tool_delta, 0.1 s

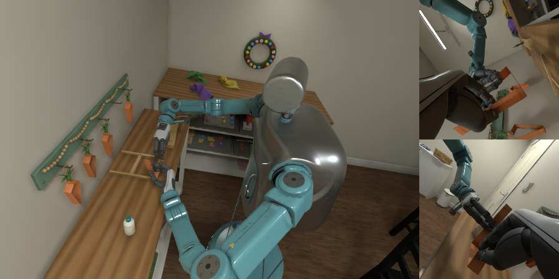R -110 681 718, 1 91 -41, -25 -40 -88, 0, tips 15 40 124, 22 51 126, 5 52 125. L -133 679 621, -87 11 48, -41 38 -83, 0, tips 15 -43 122, 22 -52 124, 4 -54 123. Base. Camera 825, 9 62 78, 99 -14 0

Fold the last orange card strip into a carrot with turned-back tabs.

R497514472500500499500t501509497i499493498m500498499 L496497503500499502501t502477489i497523486m500510494 B500500500
